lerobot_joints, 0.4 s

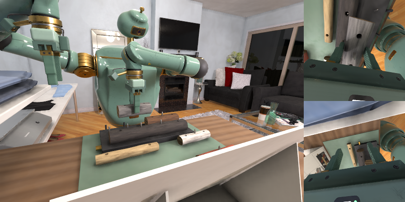R joints 139 63 -101 111 -114 132 -88, 428 -312 281, 0 0 -100, -100 0 0, 66. L joints 101 1 -80 102 -132 124 -32, 379 -64 151, 0 1 -100, -100 0 0, 51. Torso joints 250. Base. Camera 904 -223 332, -88 39 -27, 40 91 2
{"right_j1.pos": 139.2, "right_j2.pos": 62.6, "right_j3.pos": -101.5, "right_j4.pos": 111.1, "right_j5.pos": -113.7, "right_j6.pos": 131.6, "right_j7.pos": -88.3, "right_grip.pos": 60, "left_j1.pos": 101.1, "left_j2.pos": 1.1, "left_j3.pos": -80.4, "left_j4.pos": 102.3, "left_j5.pos": -131.9, "left_j6.pos": 124.1, "left_j7.pos": -32.3, "left_grip.pos": 47, "t1.pos": 250.3, "forward.pos": 0.0, "left.pos": 0.0, "turn_left.pos": 0.0}

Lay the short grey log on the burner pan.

{"right_j1.pos": 139.1, "right_j2.pos": 62.5, "right_j3.pos": -101.4, "right_j4.pos": 111.0, "right_j5.pos": -113.6, "right_j6.pos": 131.5, "right_j7.pos": -88.1, "right_grip.pos": 60, "left_j1.pos": 98.6, "left_j2.pos": -9.8, "left_j3.pos": -82.4, "left_j4.pos": 98.4, "left_j5.pos": -134.0, "left_j6.pos": 121.9, "left_j7.pos": -24.5, "left_grip.pos": 39, "t1.pos": 250.3, "forward.pos": 0.1, "left.pos": -0.1, "turn_left.pos": 0.0}
